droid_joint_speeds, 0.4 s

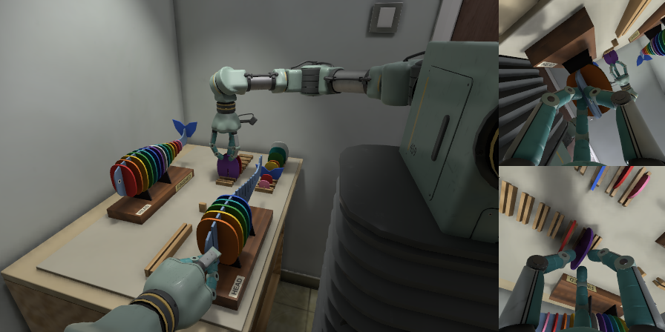R joints 81 48 -82 80 119 -109 -23, 562 -345 108, 0 0 -100, 0 100 0, 23, tips 0 -19 147, 17 10 146, -17 10 146. L joints 49 60 -70 107 -58 52 -6, 415 123 115, -1 -93 -36, 100 -1 -1, 0, tips 0 12 145, 5 -2 145, -5 -2 145. Torso joints 325. Base. Camera 252 441 472, 25 -86 -43, -96 -29 1

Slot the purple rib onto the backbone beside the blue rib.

[-0.01, 0.00, 0.00, 0.01, -0.01, 0.01, 0.01, 0.83, 0.000, 0.000, 0.000, 0.000, 0.000, 0.000, 0.000, 0.000, 0.000, 0.00, 0.00, 0.00, 0.00, 0.00, 0.00, 0.00, 0.82, 0.000, 0.000, 0.000, 0.000, 0.000, 0.000, 0.000, 0.000, 0.000, 0.000, 0.000, 0.000, 0.000]
